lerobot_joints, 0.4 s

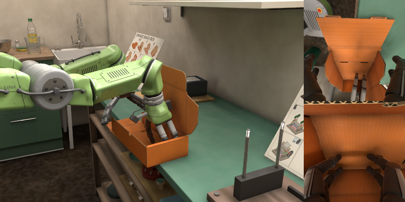R joints -18 0 69 25 29 -99 -47, 582 -40 22, 20 3 -98, -11 99 1, 61, tips 19 -39 147, 18 39 147, -18 39 147, -18 -38 146. L joints 10 -5 54 53 75 -128 -132, 530 153 38, 5 -47 -88, 100 9 1, 126, tips 19 93 134, 18 -95 133, -18 -94 134, -18 93 134. Torso joints 751. Base. Camera 206 -845 470, 37 87 -32, 92 -39 -1
{"right_j1.pos": -18.3, "right_j2.pos": 0.0, "right_j3.pos": 69.1, "right_j4.pos": 24.8, "right_j5.pos": 28.6, "right_j6.pos": -99.0, "right_j7.pos": -47.3, "right_grip.pos": 49, "right_thumb_x.pos": 18.5, "right_thumb_y.pos": -38.6, "right_thumb_z.pos": 146.5, "right_index_x.pos": 18.4, "right_index_y.pos": 38.8, "right_index_z.pos": 146.8, "right_middle_x.pos": -18.4, "right_middle_y.pos": 38.9, "right_middle_z.pos": 146.5, "right_ring_x.pos": -18.4, "right_ring_y.pos": -38.3, "right_ring_z.pos": 146.4, "left_j1.pos": 9.6, "left_j2.pos": -4.5, "left_j3.pos": 54.2, "left_j4.pos": 52.7, "left_j5.pos": 74.9, "left_j6.pos": -128.4, "left_j7.pos": -131.9, "left_grip.pos": 100, "left_thumb_x.pos": 18.6, "left_thumb_y.pos": 93.3, "left_thumb_z.pos": 133.7, "left_index_x.pos": 18.4, "left_index_y.pos": -94.6, "left_index_z.pos": 133.4, "left_middle_x.pos": -18.4, "left_middle_y.pos": -94.2, "left_middle_z.pos": 133.7, "left_ring_x.pos": -18.4, "left_ring_y.pos": 93.3, "left_ring_z.pos": 134.3, "t1.pos": 750.9, "forward.pos": 0.0, "left.pos": 0.0, "turn_left.pos": 0.0}

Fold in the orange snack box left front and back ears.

{"right_j1.pos": -18.7, "right_j2.pos": -0.2, "right_j3.pos": 67.6, "right_j4.pos": 25.0, "right_j5.pos": 26.9, "right_j6.pos": -97.0, "right_j7.pos": -47.4, "right_grip.pos": 53, "right_thumb_x.pos": 18.1, "right_thumb_y.pos": -36.9, "right_thumb_z.pos": 147.1, "right_index_x.pos": 18.4, "right_index_y.pos": 44.4, "right_index_z.pos": 148.2, "right_middle_x.pos": -18.4, "right_middle_y.pos": 39.2, "right_middle_z.pos": 146.6, "right_ring_x.pos": -18.4, "right_ring_y.pos": -38.7, "right_ring_z.pos": 146.4, "left_j1.pos": 9.0, "left_j2.pos": -4.3, "left_j3.pos": 54.3, "left_j4.pos": 52.6, "left_j5.pos": 74.8, "left_j6.pos": -128.2, "left_j7.pos": -131.4, "left_grip.pos": 100, "left_thumb_x.pos": 18.6, "left_thumb_y.pos": 75.2, "left_thumb_z.pos": 146.1, "left_index_x.pos": 18.4, "left_index_y.pos": -75.6, "left_index_z.pos": 145.6, "left_middle_x.pos": -18.4, "left_middle_y.pos": -74.8, "left_middle_z.pos": 145.9, "left_ring_x.pos": -18.4, "left_ring_y.pos": 74.0, "left_ring_z.pos": 146.1, "t1.pos": 750.1, "forward.pos": -0.1, "left.pos": 0.1, "turn_left.pos": 0.0}
